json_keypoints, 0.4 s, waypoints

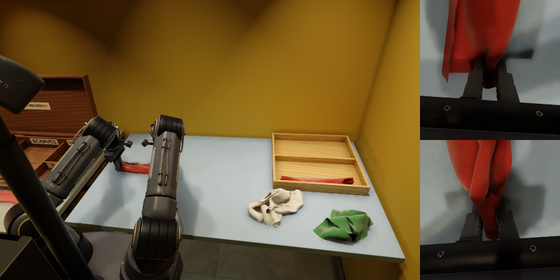R 595 -25 793, 0 0 -100, 100 0 0, 17. L 580 216 794, 0 -1 -100, -100 0 0, 14. Base. Camera -356 -467 1634, 81 18 -56, 17 -98 -7
{"right": {"points": [595.1, -25.5, 913.4, 576.7, -25.4, 793.4, 613.4, -25.4, 793.4]}, "left": {"points": [580.7, 217.3, 913.8, 563.2, 216.5, 793.8, 597.5, 216.5, 793.7]}, "base": [0.0, 0.0, 0.000]}

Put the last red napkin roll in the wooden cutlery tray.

{"right": {"points": [595.1, -26.2, 913.0, 578.8, -26.0, 793.0, 611.5, -26.1, 793.0]}, "left": {"points": [579.5, 217.1, 912.9, 564.7, 216.8, 792.9, 595.0, 216.8, 793.0]}, "base": [0.0, 0.2, 0.000]}
